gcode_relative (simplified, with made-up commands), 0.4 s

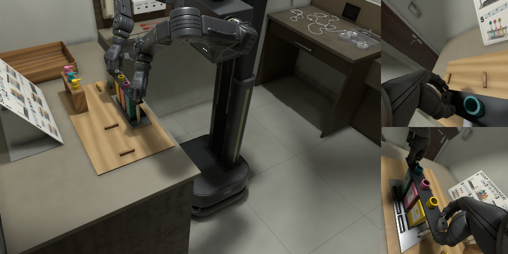R 461 -135 953, 0 0 -100, 85 53 0, 33, tips 13 16 104, 20 62 106, 6 62 105, -9 34 56, -18 33 50. L 463 91 950, 0 -1 -100, -68 -73 0, 33, tips 13 -16 105, 20 -62 105, 6 -62 105, -8 -34 55, -18 -33 50. Base. Camera 818 1045 1698, -41 -63 -66, -86 51 4

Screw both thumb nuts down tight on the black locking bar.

T1 G91 G1 X0.5 Y0.2 Z0.4 A0.0 B0.1 C-1.0 S22.8
T1 M100 (thumb) 0.7 4.9 0.0
T1 M100 (index) -0.1 -6.6 0.0
T1 M100 (middle) -1.0 -5.1 0.0
T2 G91 G1 X0.5 Y0.2 Z0.5 A0.0 B0.1 C-1.1 S23.2
T2 M100 (thumb) -0.1 -5.1 0.0
T2 M100 (index) 0.0 5.2 0.0
T2 M100 (middle) 0.0 4.9 0.5
